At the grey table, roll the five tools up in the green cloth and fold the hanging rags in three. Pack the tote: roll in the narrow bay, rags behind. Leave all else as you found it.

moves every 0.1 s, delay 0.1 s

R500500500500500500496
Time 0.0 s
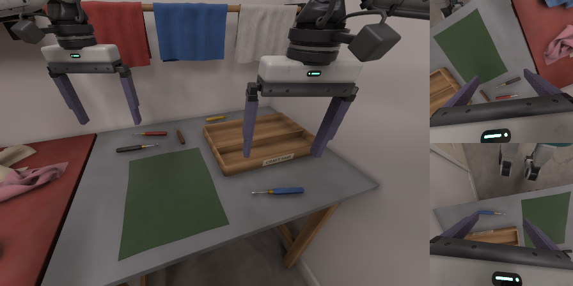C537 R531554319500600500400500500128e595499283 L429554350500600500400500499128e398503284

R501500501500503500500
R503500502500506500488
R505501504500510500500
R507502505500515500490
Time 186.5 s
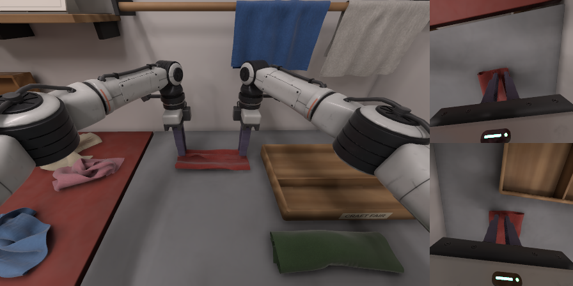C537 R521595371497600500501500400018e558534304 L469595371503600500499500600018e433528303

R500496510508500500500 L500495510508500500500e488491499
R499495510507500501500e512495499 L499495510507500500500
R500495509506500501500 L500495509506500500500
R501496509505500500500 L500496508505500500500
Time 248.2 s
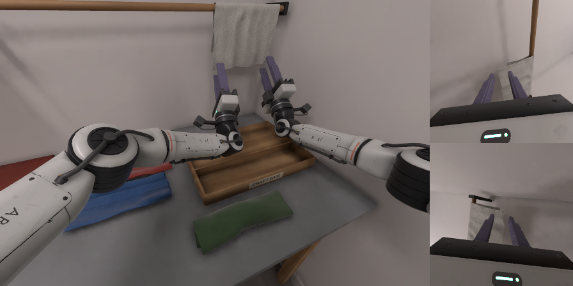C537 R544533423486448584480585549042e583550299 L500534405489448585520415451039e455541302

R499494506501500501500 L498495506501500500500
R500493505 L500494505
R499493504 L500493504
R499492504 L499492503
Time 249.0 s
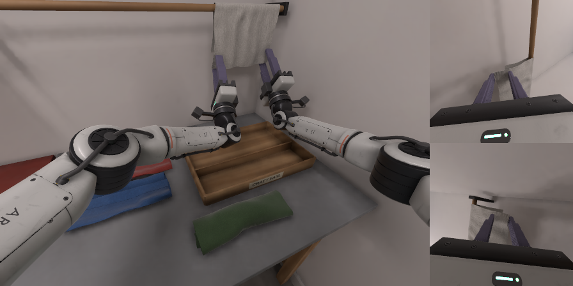C537 R543527427486447583479584550042e576548301 L499529409490447584520416449039e456542301

hold
hold
hold
hold
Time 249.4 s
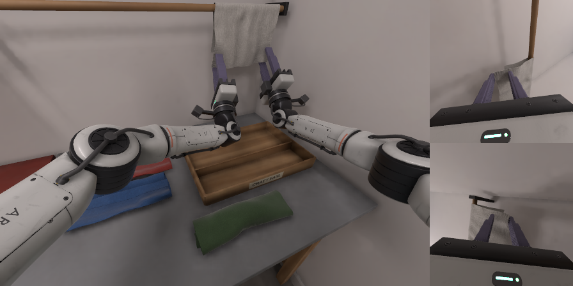C537 R543527427486447583479584550042e575548301 L499529409490447584520416450039e456541301

hold
hold
R501500499
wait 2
R499500500
hold
R499501501500500500493 L499501501500500501493
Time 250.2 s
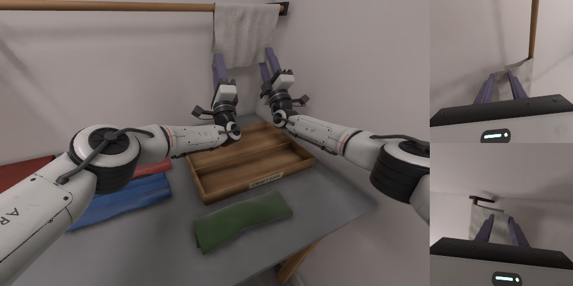C537 R543527427486447583479584550042e576548301 L499529409490447584520416450039e456541301

R498503502 L499502502
R498504503 L498503503
R499504503 L499504503500500500504
R498504503500500500493 L499504503500500500493
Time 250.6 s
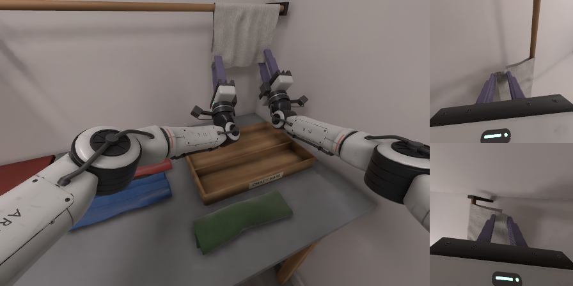C537 R543528428486447583479584550035e574548301 L498530410490447584521416450032e456542301

R498504503 L499504502
R499504503500500500493 L499504502
R499504502 L499504503500500500504
R500503502500500500493 L499503502500500500493
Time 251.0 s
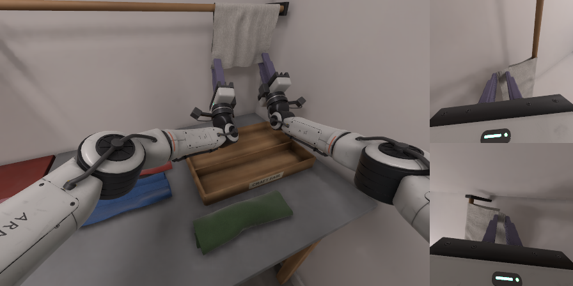C537 R542529429486446583479584550021e570549302 L498531411490447584521416449025e457544301

hold
R500500500500500500495
hold
R500500500500500500497 L500500500500500500504
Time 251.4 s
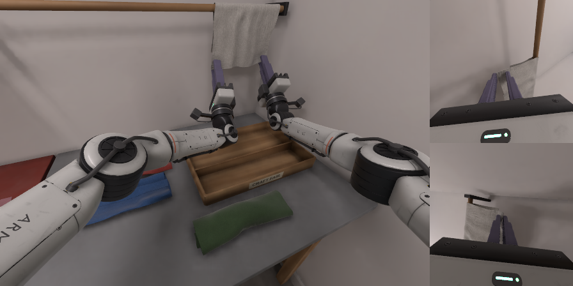C537 R542530430486446583479584550007e569550302 L498532412490447584521416449025e458545300

hold
R500500500500500500497
L500500500500500500493
hold
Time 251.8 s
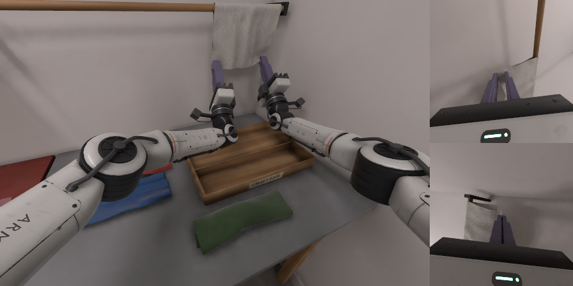C537 R542530430486446583479584550002e569550302 L498532412490447584521416449019e458545300

R500500500500500500504
hold
L500500500500500500495
L500500500500500500496
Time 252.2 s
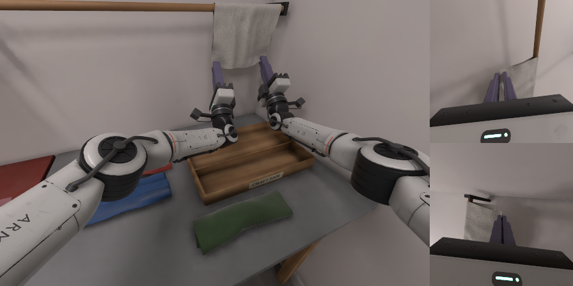C537 R542530430486446583479584550002e569550302 L498532412490447584521416449007e458545300

L500500500500500500497
hold
L500500500500500500497
hold
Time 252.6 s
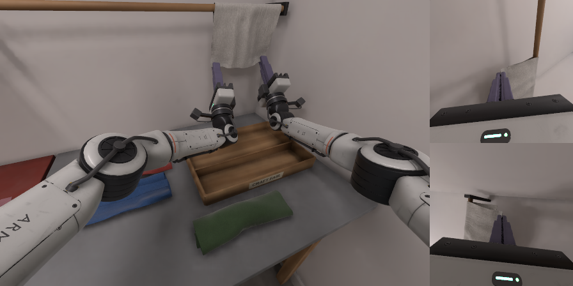C537 R542530430486446583479584550002e569550302 L498532412490447584521416449002e458545300

hold
L500500500500500500504
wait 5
R500499499498501500500 L500497499498500499500
R499496497495501499500 L499494497496500498500
R499492494493501498500 L497491495494500497500
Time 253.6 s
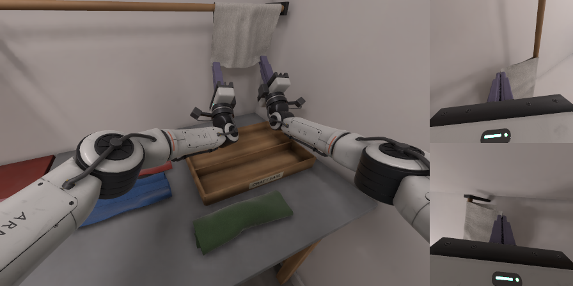C537 R542530429487448585480585549002e570550302 L498531411490449585520415451002e457544301

R498490493492501497500 L497490494493500497500
R497490492492501496500 L497489494492500497500
R496491492491500496500 L497490494492500496500
R496491492491500497500 L496490493492500496500
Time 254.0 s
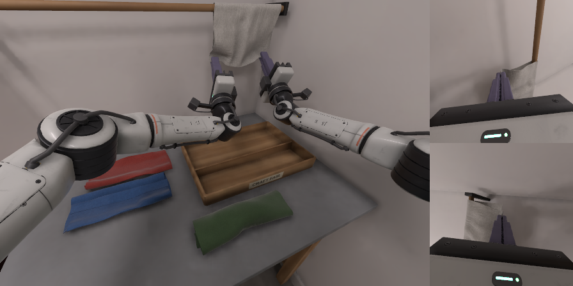C537 R541525426486462591485592536002e586544298 L496526408487461591515409462002e447534303

R496491492491500496500 L495490493492500496500
R495491492491500496500 L495490494491500496500
R495493492491500496500 L495491494491500497500
R495493492491501497500e507471495 L494491493491500497500e487482498
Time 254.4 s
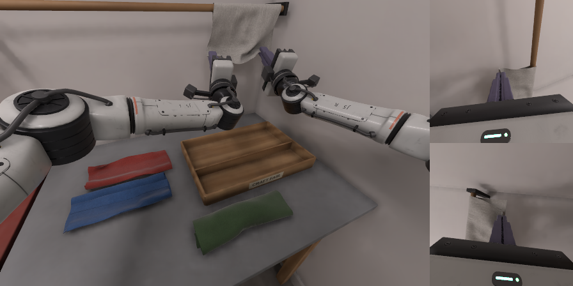C537 R539522422484473595490596525002e591538296 L495522406486472595510404473002e442528303

R495492492491501497500 L494492493491500496500
R494492492491500496500 L493492493491500496500
R494494492490500496500 L493493494491500497500
R494494492490500497500 L493492494491500497500
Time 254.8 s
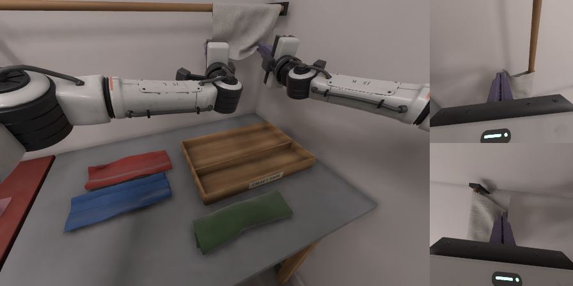C537 R536518419484487598495599513002e594526294 L492519403485486598505401487002e436522302

R495493492491500497500 L493492493491500496500
R494493491491500497500 L493493493491500496500
R494493490490501497500 L493494493491500497500
R494494490490500497500 L493493493491501497500
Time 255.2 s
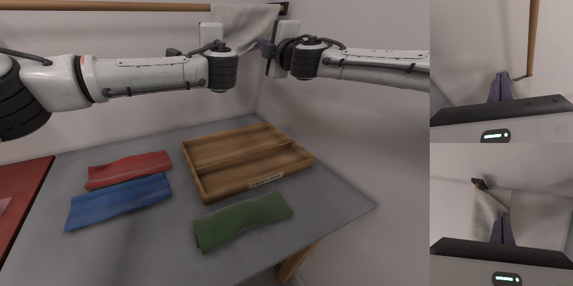C537 R534515415484501599500600499002e593513291 L489516399485500599500400500002e432517301

R495494490491500497500 L493493492490501496500
R495494490491500497500 L494494492490500497500
R495494489490499498500 L494493492491500497500
R495494489490499498500 L494494492491500497500
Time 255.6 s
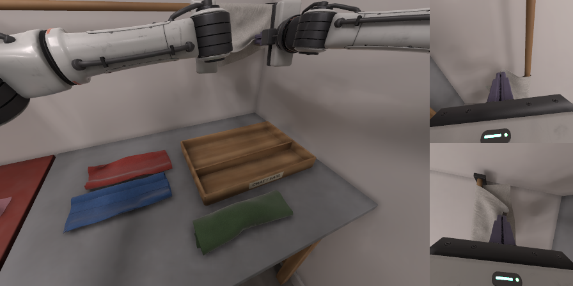C537 R531512410484515597505599485002e590502287 L486513396486515598495401515002e428513299

R496494489490499498500 L494494491490501497500e495488495
R495495488490499498500 L494494491490501498500
R495495488490499499500e492485492 L494494491491501498500
R496496489491499499500e493489494 L495495492492500498500
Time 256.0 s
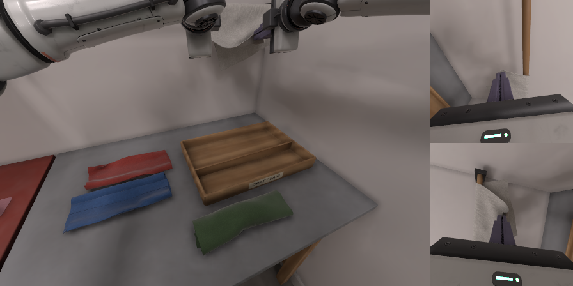C537 R529509405483531593508595469002e586491282 L483510391489531594491405531002e425507297

R496497490492499499500e496493496 L495496493493500498500
R497498492494499499500 L497497494494501499500
R498498494496499500500 L497498496495501499500
L499499498
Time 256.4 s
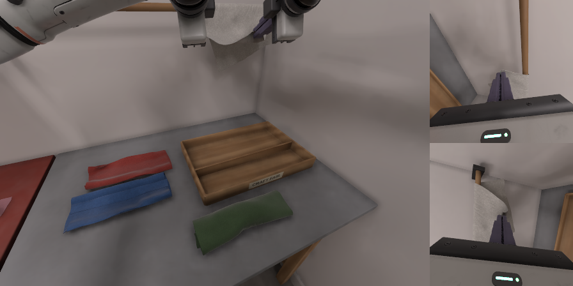C537 R528508401482540590510592461002e585489281 L481508389490540591490409539002e424505296

R500500500499500500500
hold
hold
B499500500
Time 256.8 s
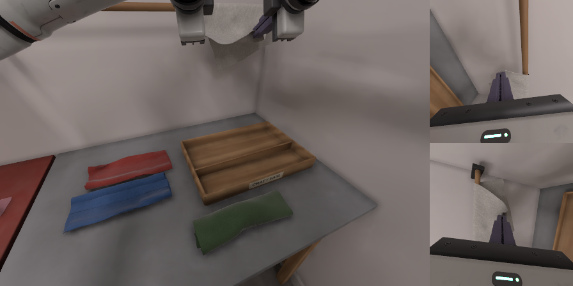C537 R528508401482541589510591460002e585489281 L481508389490541591489409540002e424505295

B491500500
B477500500
B462500500
B453500500
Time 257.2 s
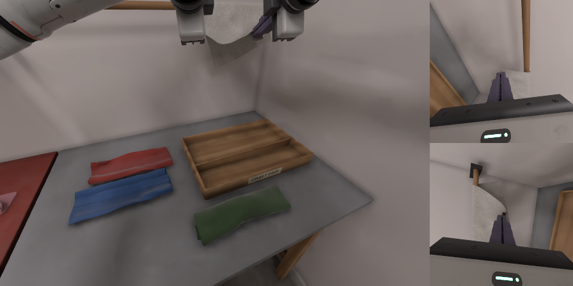C537 R528509401482541589510591460002e585489283 L481508389490541591489409540002e424505297

B451500500
B458500500
B472500500
B488500501
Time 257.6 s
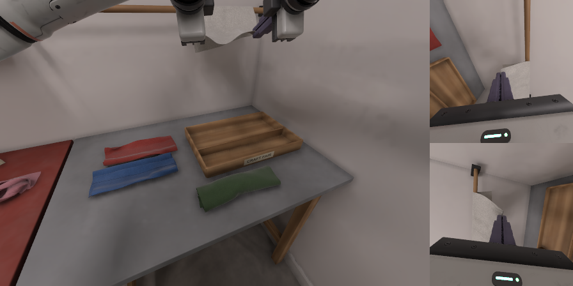C536 R528508401482540590510592461002e585490282 L481508389490540591489409539002e424505296

B495500509
B491500523
B482499540
R497497497 L498498497 B474499553
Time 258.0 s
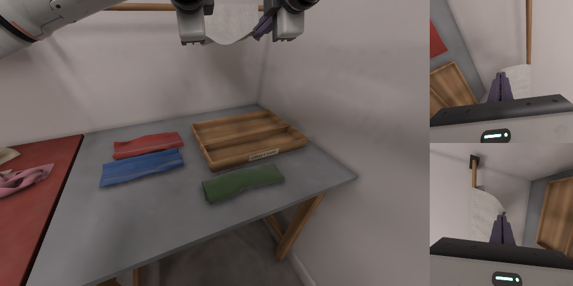C537 R528508401481541589510591460002e585490281 L481508389490541591489409540002e424505295

L498499499 B469498562
B466498566
B467498566
R500499500 L500500499 B470499561
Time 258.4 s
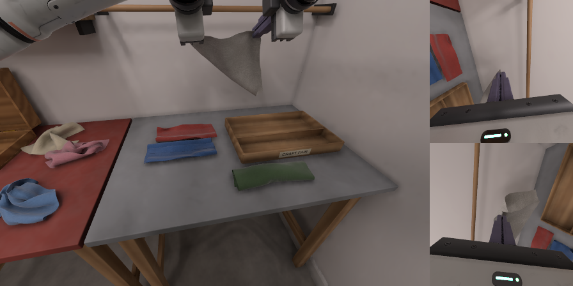C537 R527508401482541589510591460002e587489281 L481508389490541591489409540002e426505299

B475499551
B481499538
R502501500 L502500500 B489499522
hold
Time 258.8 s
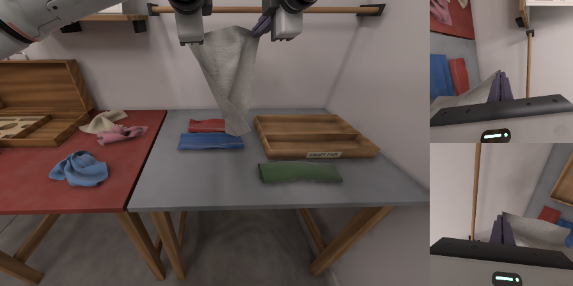C536 R527508401482541590510591460002e585489281 L481508389491540591489409539002e424505297

R503501501 L503501502
hold
hold
L499499499
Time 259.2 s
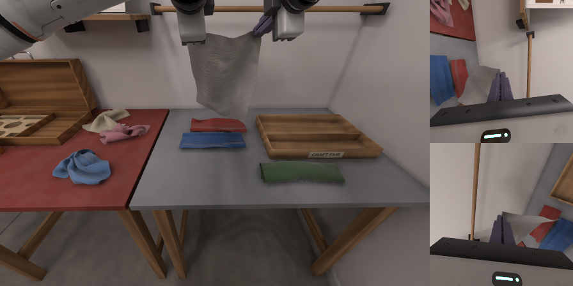C537 R528508401481541589510591460002e585490281 L482508389490541591490409540002e425505296

hold
hold
hold
hold
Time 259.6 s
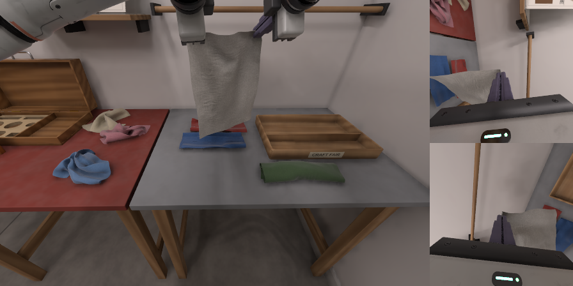C537 R528508401482541589510591460002e585490281 L481508389490541591489409540002e424505296

hold
hold
hold
hold
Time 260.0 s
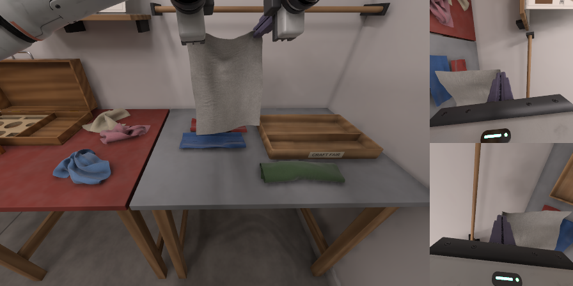C537 R528508401482541589510591460002e585489281 L481508389490541591489409540002e424505296

hold
hold
hold
hold
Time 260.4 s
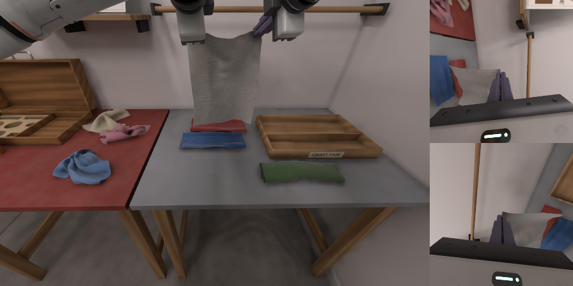C537 R528508401482541589510591460002e585489281 L481508389490541591489409540002e424505296

hold
hold
hold
hold
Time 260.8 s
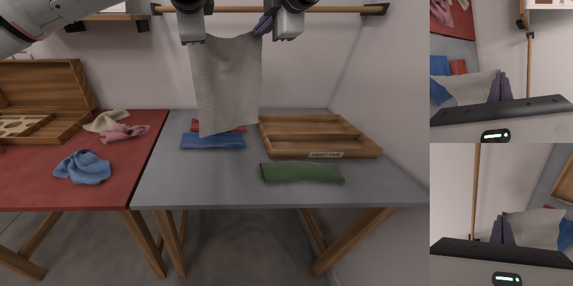C537 R528508401482541589510591460002e585489281 L481508389490541591489409540002e424505296

hold
hold
hold
hold
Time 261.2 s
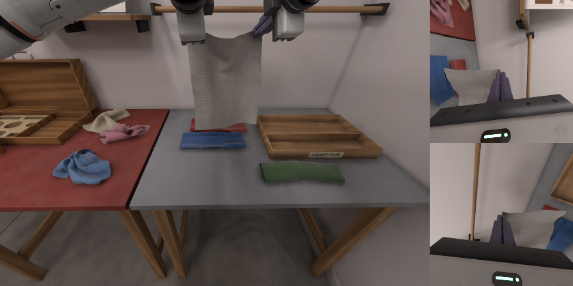C537 R528508401482541589510591460002e585489281 L481508389490541591489409540002e424505296

hold
hold
hold
hold
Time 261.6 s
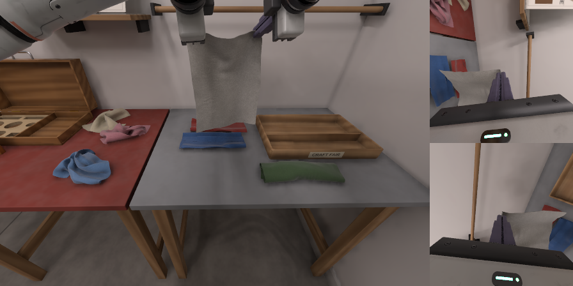C537 R528508401482541589510591460002e585489281 L481508389490541591489409540002e424505296

hold
hold
hold
hold
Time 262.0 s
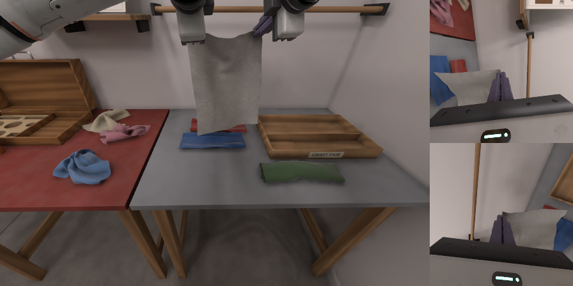C537 R528508401482541589510591460002e585489281 L481508389490541591489409540002e424505296

hold
hold
hold
hold
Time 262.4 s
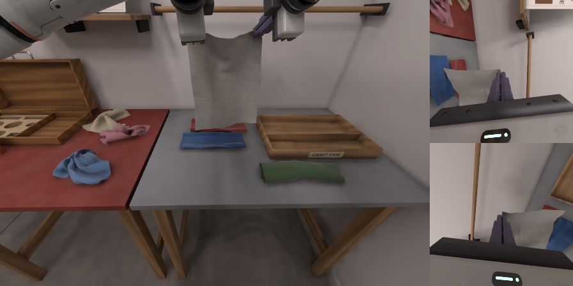C537 R528508401482541589510591460002e585489281 L481508389490541591489409540002e424505296

hold
hold
hold
hold
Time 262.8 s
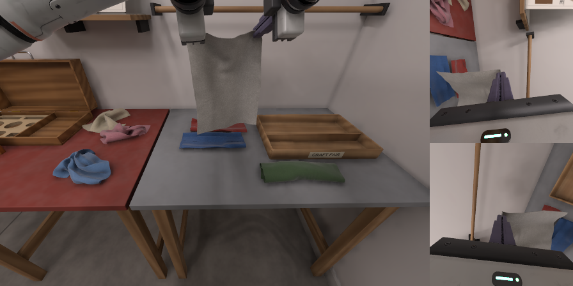C537 R528508401482541589510591460002e585489281 L481508389490541591489409540002e424505296

hold
hold
hold
hold
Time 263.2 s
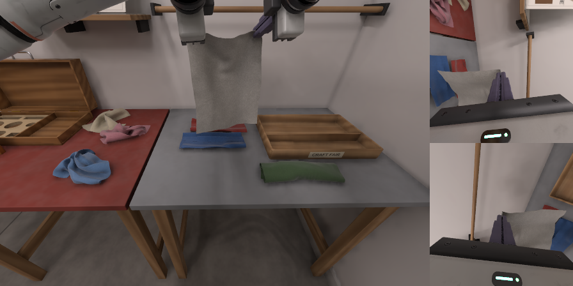C537 R528508401482541589510591460002e585489281 L481508389490541591489409540002e424505296

hold
hold
R499500495499499500500 L498500496499499500500
R498500490498498501500 L497500492498499501500
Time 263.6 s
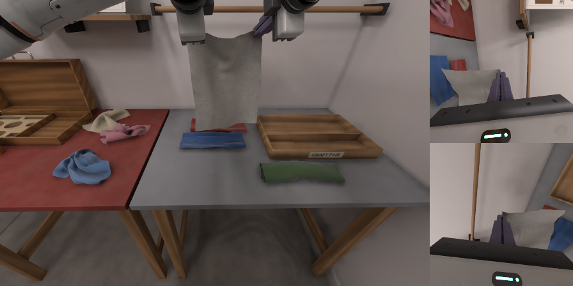C537 R528508401481541589510591460002e585489281 L481508388490541591489409540002e424505296

R497500484498497502500 L496500487498498502500
R495500481497497502500 L494500484497498502500
R496500479496497501500 L493500483496498501500
R495501479496497501500 L493501483496499501500
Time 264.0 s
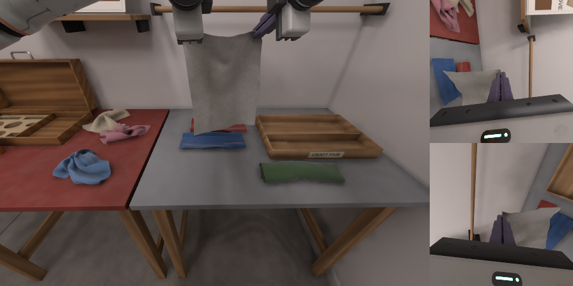C537 R526508393477544587509590457002e589489278 L479508383487544589491410543002e423504295

R496501480496498501500 L494501484497499501500
R496501480496499501500e505494490 L494501484497499501500
R496501479497500501500 L494501483496500501500
R495501479497500501500 L494500483496500501500
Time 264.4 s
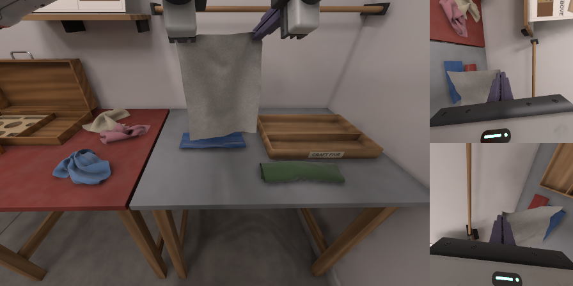C537 R524508384474548584509588453002e593488274 L476508375485548587491412547002e420502293

R495501480496500501500 L495501483496501500500
R495501480496501500500 L495502484497501500500
R495501480497502499500 L494502484497502500500
R496502480497502499500e499491490 L494502483496503499500
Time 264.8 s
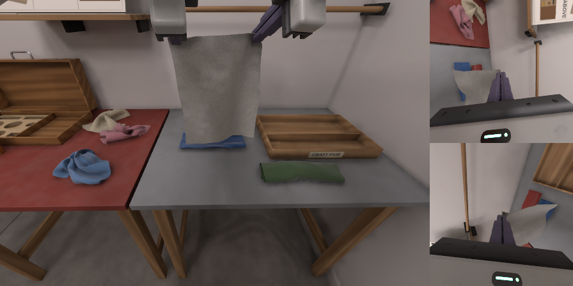C537 R522509375475551582507585449002e595485271 L474509368487552585493414551002e417502292

R495502480497503499500 L494502483496504499500
R495502480497504499500 L495502483497505498500e483500493
R495502480497504499500 L495502484497505498500
R495502479496504498500 L495502483497504498500
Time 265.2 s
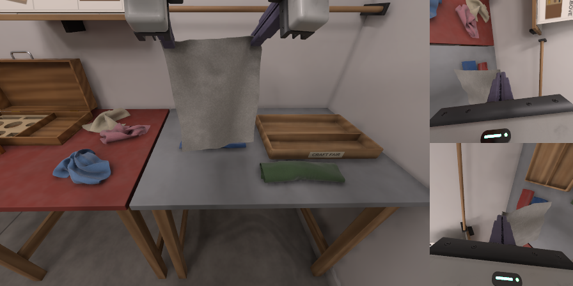C537 R520509366479555581506583445002e594481267 L472510360494556583494417556002e410502290

R495502479496504498500 L495502483497504498500
R496502480497504498500 L495503483497504498500
R496503480497504499500e494490491 L496503483496504498500
R496503480497503499500 L497503483496503499500
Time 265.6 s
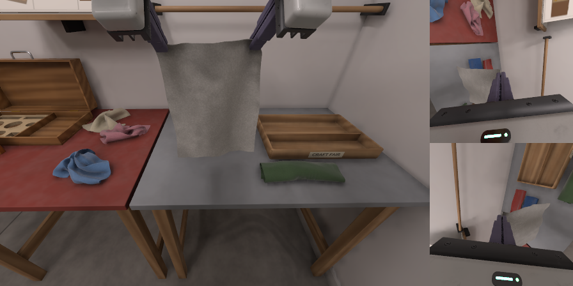C537 R518510357486559579505580441002e591478263 L470511353501559580496420559002e403503287

R497503480497503499500e498497497 L497502483497502500500
R498503480496503499500e500501501 L497503483497502500500
R498502480496502499500e499499499 L497503483496502500500
R497502479497502499500 L497502483496501500500
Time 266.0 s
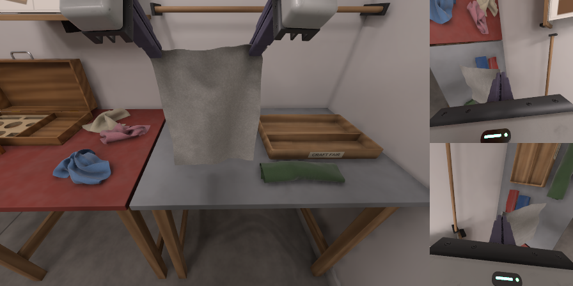C537 R517512347490564577503577436002e590476261 L468512344504564577498423564002e399504285

R497503479497502499500 L498502483497501500500e493494492
R497503479496502499500e499499499 L498502483497501500500e491491488
R498503479496502499500e500502504 L498503482496501500500e493493490
R499504480496502499500 L498504483496501500500e495497494
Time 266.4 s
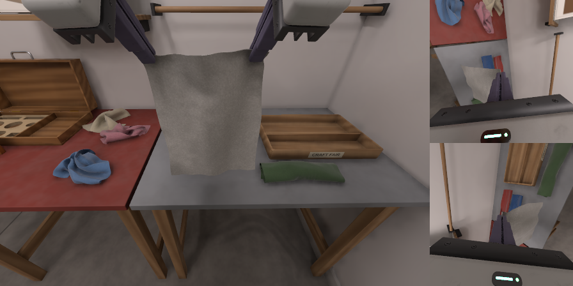C537 R516513339493567574502574433002e589475260 L467513337505567574498426567002e397501282

R499503483497502500500 L498503485497501500500e495497494
R498502484497502500500e499500501 L499502486498501500500e495495493
R498502487e500503506 L500502489498501500500e497494493
R499502492e501503506 L500502493498500500500e498495494
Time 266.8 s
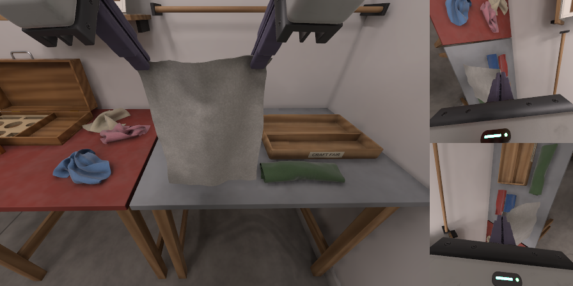C537 R515514331496570571501571430002e589475261 L467514330507570571500428570002e394499278

R500501496499500500500 L499501497e499497497
hold
L500500500
hold
